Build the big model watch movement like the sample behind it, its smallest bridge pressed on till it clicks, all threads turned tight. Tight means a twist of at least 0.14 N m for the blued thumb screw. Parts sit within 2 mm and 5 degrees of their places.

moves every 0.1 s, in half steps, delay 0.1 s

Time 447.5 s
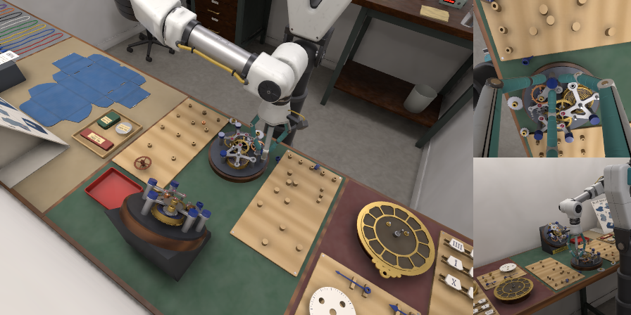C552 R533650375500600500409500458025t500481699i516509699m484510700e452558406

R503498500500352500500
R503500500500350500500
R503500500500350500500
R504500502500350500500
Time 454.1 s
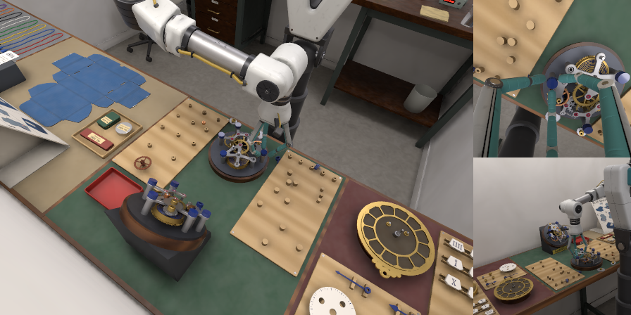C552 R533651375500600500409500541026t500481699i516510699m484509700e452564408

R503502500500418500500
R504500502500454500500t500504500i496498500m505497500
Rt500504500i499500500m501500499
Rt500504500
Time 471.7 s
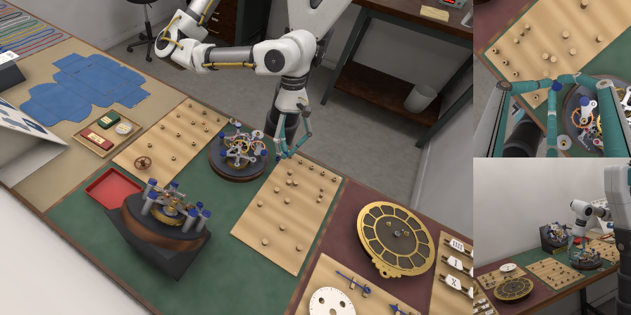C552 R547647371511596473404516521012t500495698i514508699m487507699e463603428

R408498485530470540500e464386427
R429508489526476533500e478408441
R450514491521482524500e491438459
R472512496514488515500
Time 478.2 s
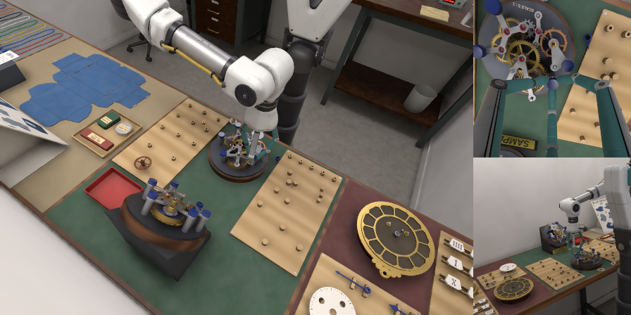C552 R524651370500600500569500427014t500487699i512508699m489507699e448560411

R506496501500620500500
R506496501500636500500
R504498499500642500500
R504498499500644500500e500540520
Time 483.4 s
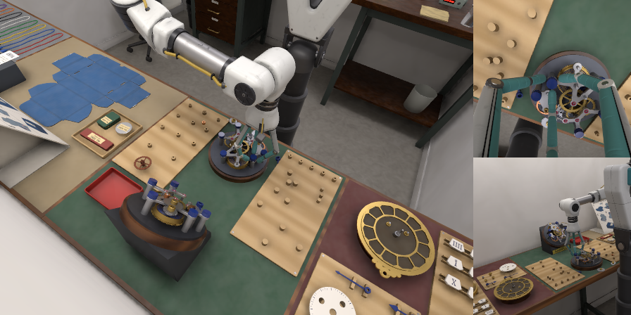C552 R525650370500600500415500552026t500481700i517510700m484510699e449568414

R504498502500354500500
R503498500500354500500
R503498500500356500500
R501498502500356500500
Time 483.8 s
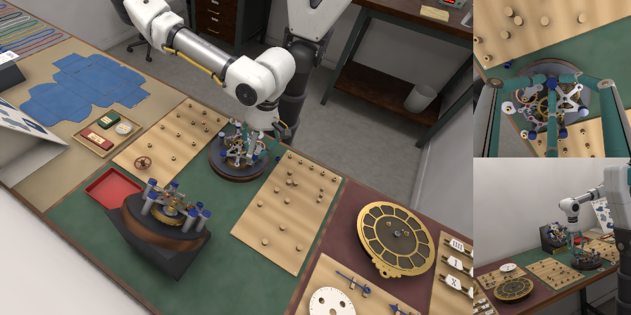C552 R525650369500600500403500477026t500481700i517510700m484510699e448563412

R503498500500356500500
R503498500500354500500
R504500502500354500500
R503500500500354500500
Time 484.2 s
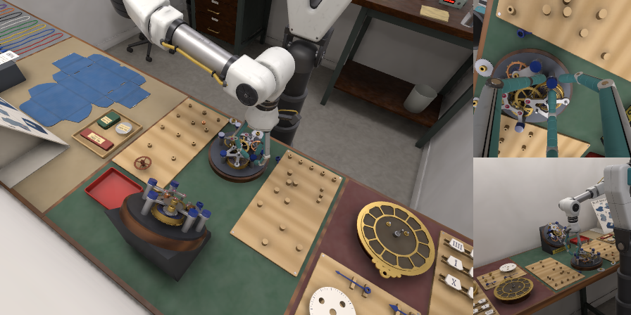C552 R525650369500600500447500415026t500481700i517510700m484510699e448558410

R501500502500354500500
R503500500500356500500
R501500502500360500500t500503500i497498500m502498500
R503500500500388500500t500505500i495497500m504497500
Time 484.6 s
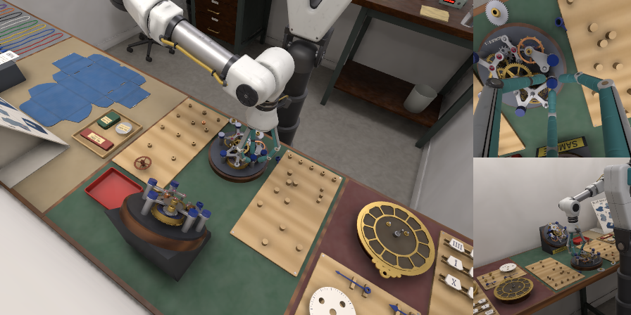C552 R525651369500600500522500402026t500481700i517510700m484510699e449554409

R503500500500422500500t500505500i495497500
R503500500500458500500t500505500i495497500m504498500
R503500500t500502499i498498499m502499499
Rt500509497i490493496m511495496
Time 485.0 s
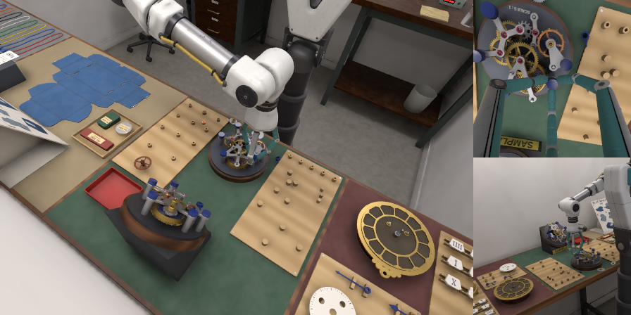C552 R525651369501600500567500425018t500485700i512508700m487507700e449552408

Rt500516494i481488491m519490492
Rt500520492i476484488m524487489
Rt500516494i480487491m520489492
R503498500500506500500t500513496i484489493m516491494
R503498500501542502500i484488493
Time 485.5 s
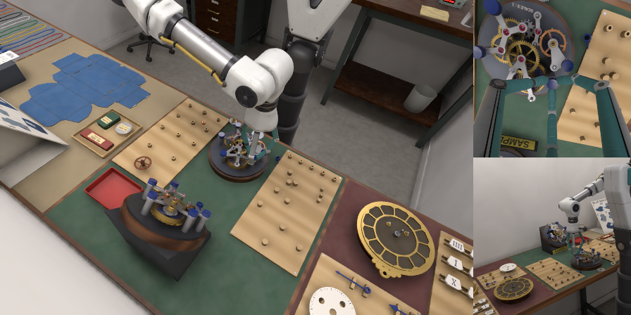C552 R524651369501600500569500427014t500487699i511508699m488506699e449552408

R503498500501586502500
R504498502501620502500
R504498502500636500500e496520511
R504498502500642500500
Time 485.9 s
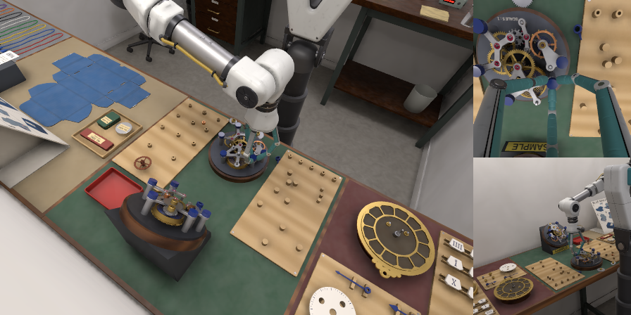C552 R525651369500600500540500408015t500486699i512507699m489507699e449554408

R503498500500644500500
R503498500500644500500
R503498500500646500500t500515495i481490492m516488493
R503498500498646501500t500516494i479489491m517487492
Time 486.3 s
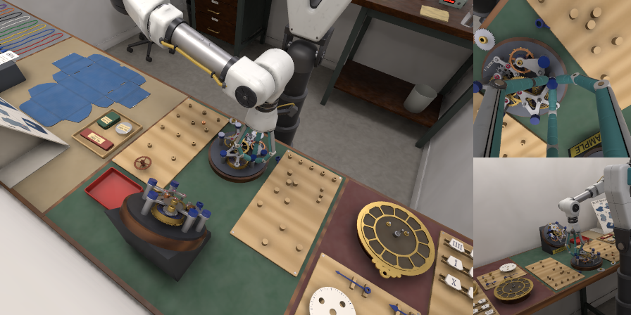C552 R525651370500600500466501406015t500486699i512506699m489508699e448557410

R503498500498646501500
R503498500500644500500m518486491
R503498500500644500500t500517494i479488491m519486491
R503498500500646500500
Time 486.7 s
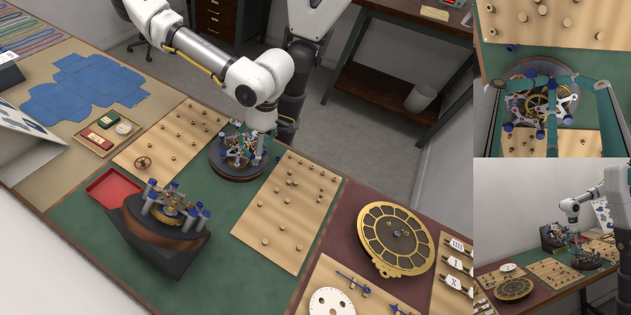C552 R525651370500600500410500457014t500486699i512507699m488507699e448562412

R503498500500646500500i478488490
R503498500500646500500t500518493i477487490m520485490
R503498500500646500500m521485490
R503498500500646500500i477487489
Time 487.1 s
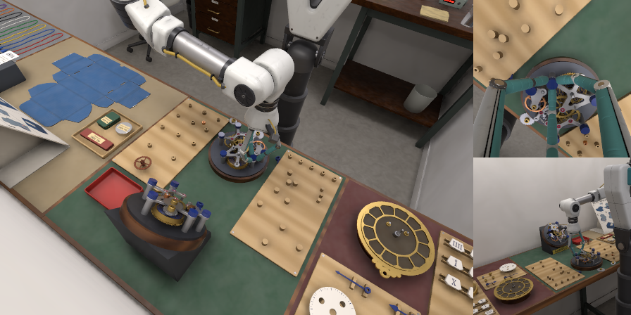C552 R525651370500600500406500534014t500487699i511507699m488507699e448568414

R503498500501646502500t500518493i476486489m521484489
R503498500501644502500
R503498500500644500500e504532515
R503498500500644500500
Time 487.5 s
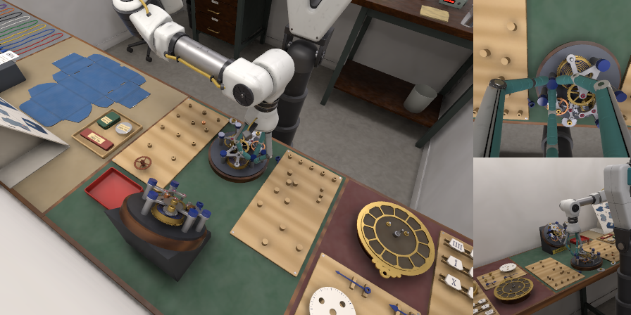C552 R525651370500600500457500590014t500487699i511507699m488507699e450574416

R503498500500646500500
R503498500500646500500
R503498500500646500500
R503498500500646500500
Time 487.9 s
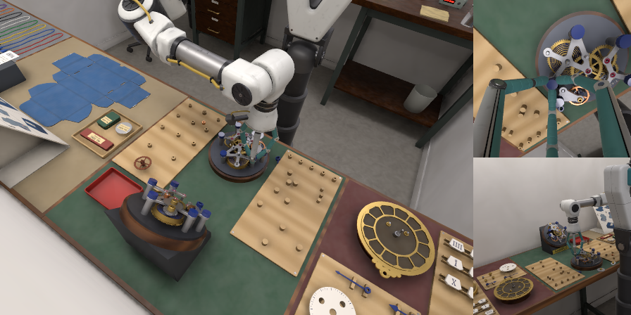C552 R525651370500600500533500595014t500487699i511507699m488507699e451579419

R503498500501646502500
R503498500501644502500
R503498500501640502500t500514495i482490492m516487492
R503498500500612500500t500505499i494497498m505496498
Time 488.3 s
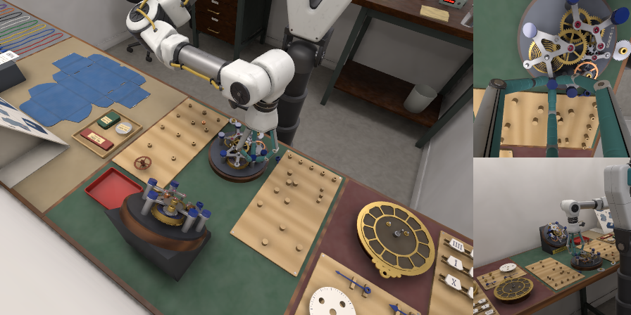C552 R525651370500600500590500544014t500487699i511507699m488507699e453586421

R503498500500578500500t500499500i501500500m499500500
R503498500498542501500t500499500i501501500m499501500
Rt500498500i501501500m498501500
Rt500498500i501501500m498501500
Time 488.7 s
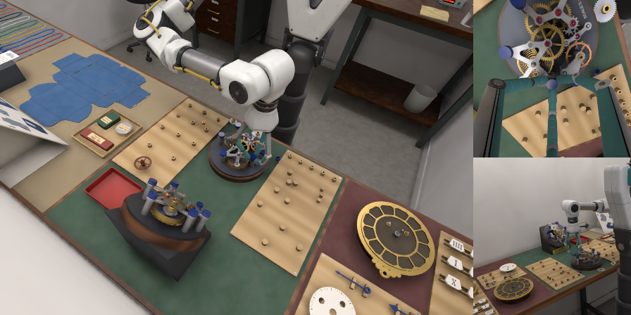C552 R525651369500600500600500495018t500485699i514508700m487508699e455591424

R503498500500502500500t500498500
hold
Ri502501500m499500500
R503498500500492500500t500499500m498500500
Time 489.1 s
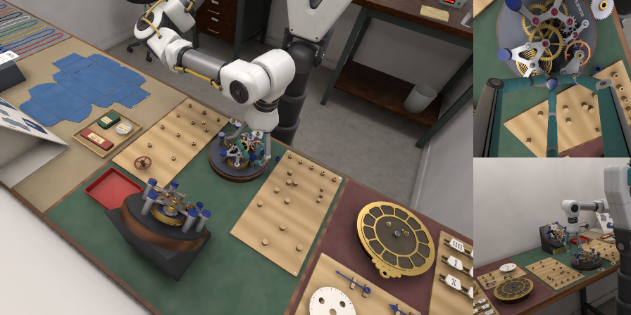C552 R525651369500600500600500492022t500482699i515509700m485509699e456591424

R503498500500456500500
R503496500500414500500t500499500
R501496502500382500500
R501496502500364500500t500499500
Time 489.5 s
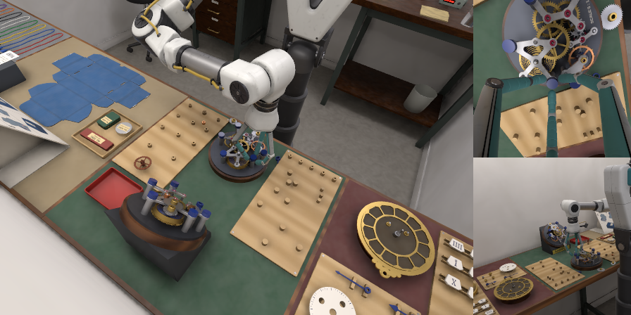C552 R525651369500600500598500518025t500481699i516510700m483509699e455590423

R502496503500358500500
R504496502500356500500
R503496500500356500500
R503496500500356500500
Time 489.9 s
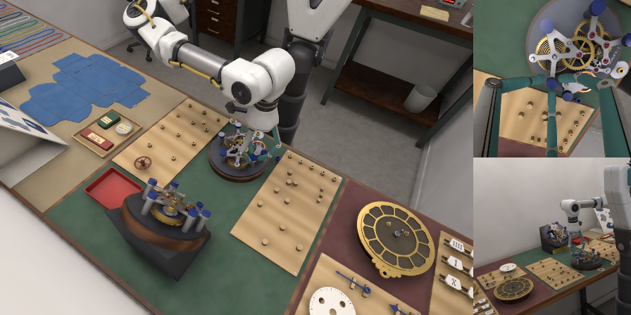C552 R525651370500600500559500580026t500481699i516510700m483509699e452583420

R503496500500356500500
R501496502500356500500
R503498500500354500500
R501498502500354500500
